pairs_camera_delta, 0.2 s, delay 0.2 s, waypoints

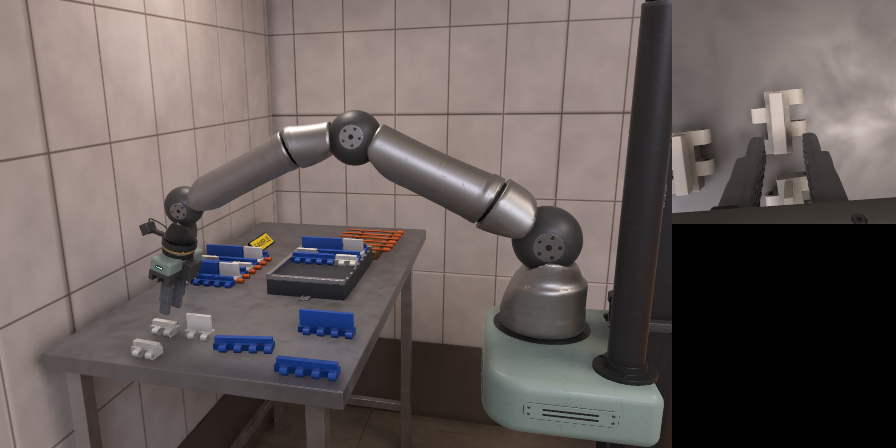R -345 169 1193, -22 92 33, 38 -24 89, 28. Base. Camera 507, -2 -97 -24

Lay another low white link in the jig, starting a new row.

position x=-7 y=+2 z=+0 rotation rx=+0.0 ry=-0.2 rz=+0.2 | base forward=+0 left=+0 turn_left=+0.0
